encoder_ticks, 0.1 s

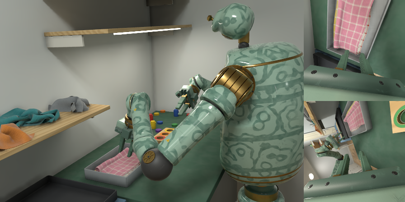R joints 16 50 -12 130 117 -75 72, 383 -138 194, 15 87 -46, -10 -45 -89, 30. L joints 45 38 -40 121 90 -133 10, 478 209 117, 34 0 -94, -94 0 -34, 31. Torso joints 310. Base. Camera -109 1133 579, 43 -87 -24, -90 -43 -5
2236,2614,1913,3529,3381,1190,2865,30,2557,2476,1598,3430,3073,533,2159,31,310,0,0,2048

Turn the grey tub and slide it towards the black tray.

2215,2648,1958,3541,3351,1032,2868,30,2555,2476,1598,3428,3071,534,2157,31,311,0,0,2048
